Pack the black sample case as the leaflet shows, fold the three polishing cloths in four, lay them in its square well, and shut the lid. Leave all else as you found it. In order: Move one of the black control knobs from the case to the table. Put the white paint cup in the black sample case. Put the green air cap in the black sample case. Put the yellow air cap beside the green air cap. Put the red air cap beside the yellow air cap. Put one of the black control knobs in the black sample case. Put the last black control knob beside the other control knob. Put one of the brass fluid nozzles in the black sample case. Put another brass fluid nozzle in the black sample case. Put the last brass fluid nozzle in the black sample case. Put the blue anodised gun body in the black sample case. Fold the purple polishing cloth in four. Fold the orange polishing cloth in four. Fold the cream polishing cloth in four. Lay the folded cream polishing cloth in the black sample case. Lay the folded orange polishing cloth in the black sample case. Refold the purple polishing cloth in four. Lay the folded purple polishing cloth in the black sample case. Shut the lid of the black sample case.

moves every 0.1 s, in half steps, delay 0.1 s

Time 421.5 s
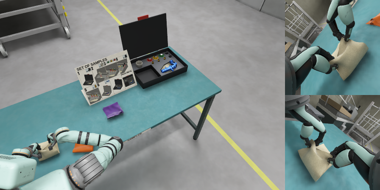C548 R359776397476596485426492567000t514538602i518546605m504544603e460753383 L342780384504600502526501403001t514465603i517452604m503451605e286729315

R488514521497500497500 L489508516497500499500
R488514521497500499500 L489510516495500497500
R490516520497500499500 L489510516
R490518520497500497500 L490510516497500497500
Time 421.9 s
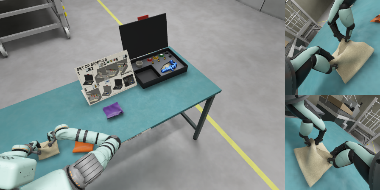C548 R356780402478596482426495567000t514538602i518546605m504544604e457753384 L339783389506600499526497403001t514465603i517452604m503451604e287729317

R487516519497500497500 L490510516
R489514516497502499500 L490508514497500499500
R492510515 L491508511497498499500
R495506510498500501500t500506498i499492497m500499500 L494504508
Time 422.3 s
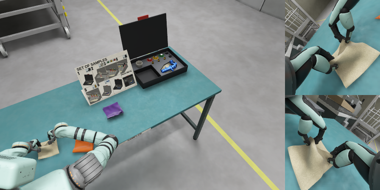C548 R354784406479596480426498567000t514538602i518546605m504544604e453752385 L337785392508600497526495403001t514465603i517452604m503452604e288729318

R497504505t499501500i499496499m500501501 L497500503499500498500
L500498500
Ri499494498 L499498498
R499496498t500503499m500499499
hold
